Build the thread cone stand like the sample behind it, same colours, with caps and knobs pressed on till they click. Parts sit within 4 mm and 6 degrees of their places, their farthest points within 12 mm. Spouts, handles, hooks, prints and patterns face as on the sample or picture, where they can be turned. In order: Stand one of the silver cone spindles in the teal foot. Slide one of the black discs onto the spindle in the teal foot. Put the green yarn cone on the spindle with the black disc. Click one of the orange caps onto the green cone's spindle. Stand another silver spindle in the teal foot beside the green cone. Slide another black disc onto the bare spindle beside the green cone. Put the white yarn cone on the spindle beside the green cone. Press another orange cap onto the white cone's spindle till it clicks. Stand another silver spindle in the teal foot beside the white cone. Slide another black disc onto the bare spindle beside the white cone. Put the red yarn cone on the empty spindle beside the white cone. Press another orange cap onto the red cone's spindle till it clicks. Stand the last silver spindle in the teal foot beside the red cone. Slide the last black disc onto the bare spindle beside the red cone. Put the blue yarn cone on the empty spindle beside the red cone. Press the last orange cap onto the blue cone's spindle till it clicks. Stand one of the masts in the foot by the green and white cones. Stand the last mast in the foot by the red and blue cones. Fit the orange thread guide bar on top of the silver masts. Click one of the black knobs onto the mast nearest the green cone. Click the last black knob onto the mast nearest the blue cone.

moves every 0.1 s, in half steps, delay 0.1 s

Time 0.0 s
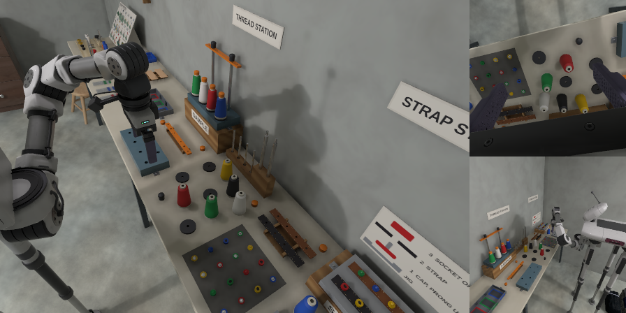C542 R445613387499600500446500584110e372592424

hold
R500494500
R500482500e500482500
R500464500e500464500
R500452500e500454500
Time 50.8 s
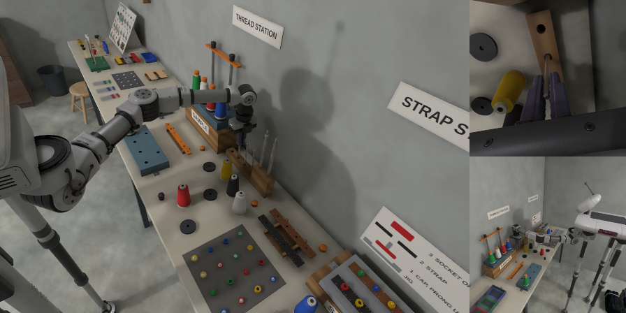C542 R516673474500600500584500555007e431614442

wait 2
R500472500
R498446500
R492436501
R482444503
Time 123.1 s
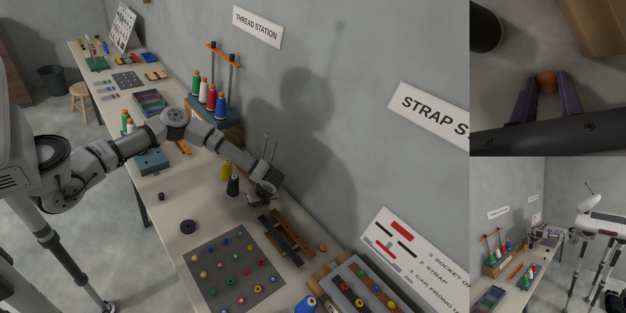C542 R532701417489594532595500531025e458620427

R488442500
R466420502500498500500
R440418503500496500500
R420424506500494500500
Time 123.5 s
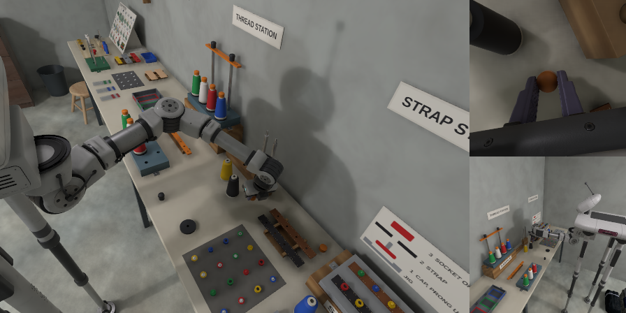C542 R525687417489594533595500532025e451611431

R408434510500494500500
R401444515498494500500e414462542
R398452520498494502500
R396458522500492502500
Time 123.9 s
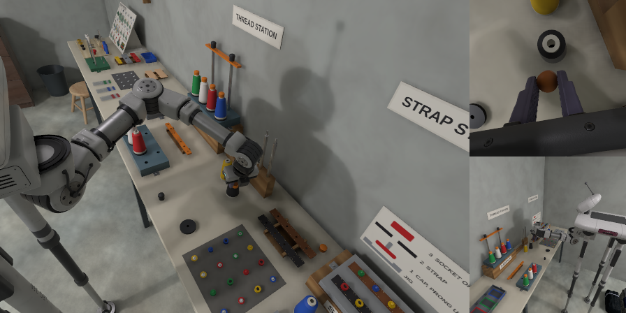C542 R508676419489594532594499535025e438603438

R397462524500492500500
R396464531500494500500
R396466535498494502500
R397470537498492502500
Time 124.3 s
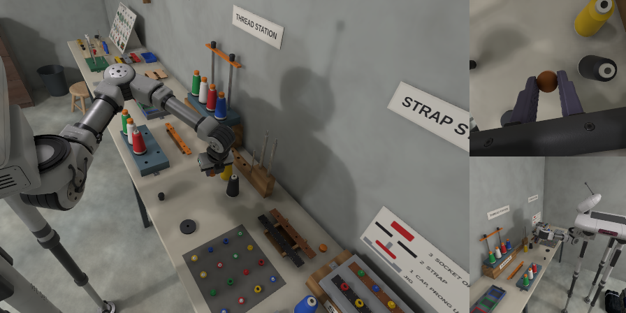C542 R483667425487594531592500540025e411594444

R397472539500492500500
R396474543500494500500
R399476546500494500500
R399478548500494502500e380492479
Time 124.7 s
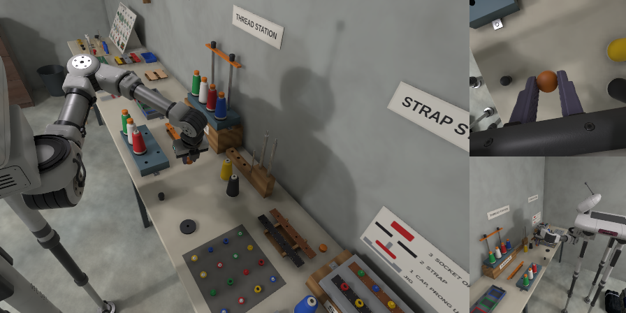C542 R464663432486594531590499544025e392591443

R401480550500492502500e384502474
R402482554500492500500e386500463
R402484556500494500500e389502457
R405484559500494502500e396504453
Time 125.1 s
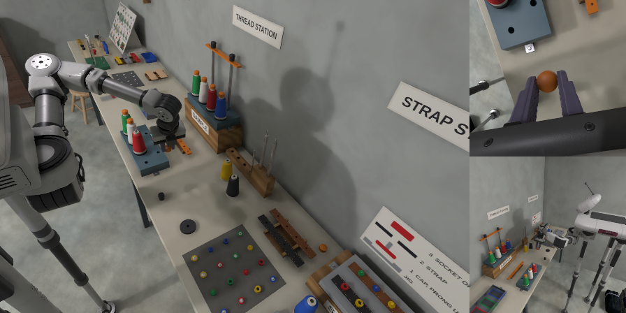C542 R443659443484594530587500549025e367590437

R408486563500494502500
R408488567500494502500
R411490569502494500500
R418494567502496500500
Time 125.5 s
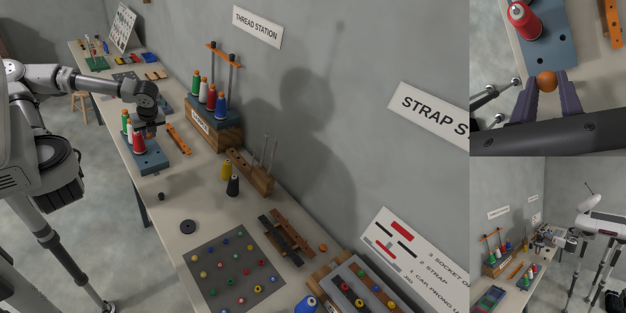C542 R421656458482594529585500553025e343592424

R430498563500496502500
R448504552
R466508538500498500500
R483508519
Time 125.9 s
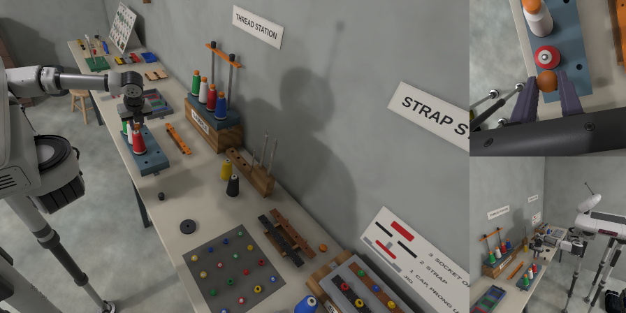C542 R410656468481594528584500554025e337594420

hold
hold
hold
R494508513
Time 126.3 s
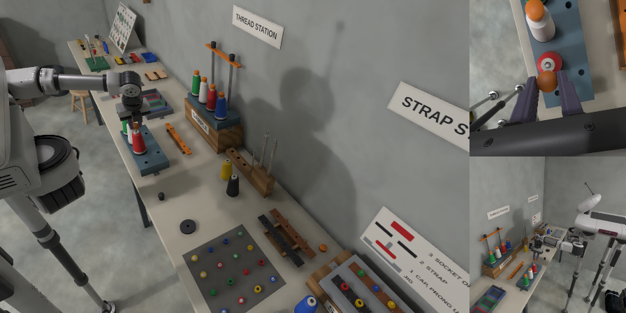C542 R408656469482594528584500554025e336595419

R486516527
R490522522
R495526509
R500526502
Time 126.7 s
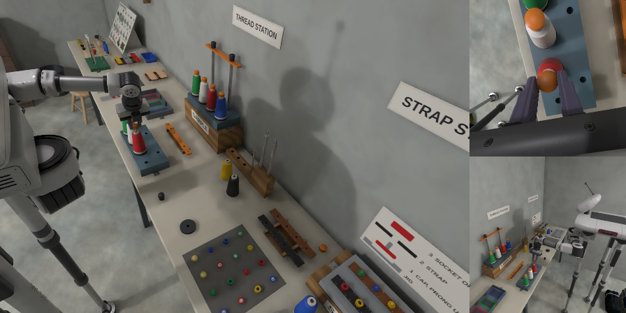C542 R406661473482594528584500554025e335597420

R500526500
R500530500
R498532502
R500526502500500500500
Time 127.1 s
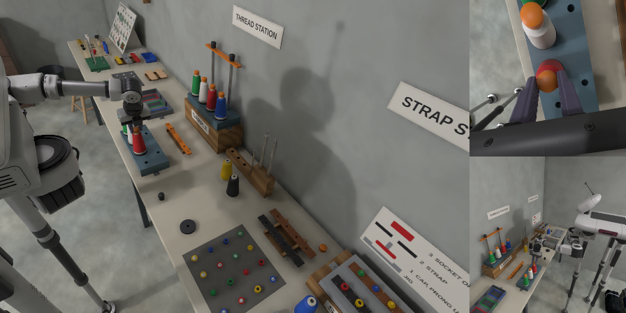C542 R406665473481594529584500554025e335599421

R500524500
hold
hold
R500508500
R502494498
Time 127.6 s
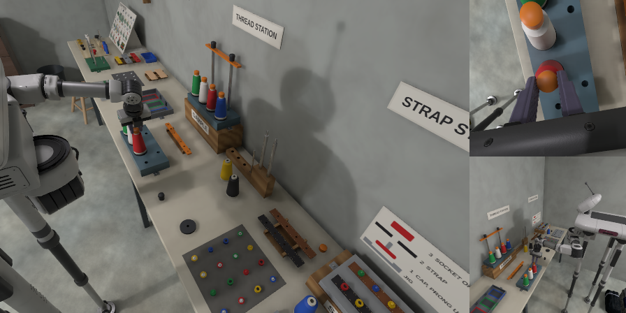C542 R406665473481593530584500554025e336599421

R502492500
R500492498
hold
hold
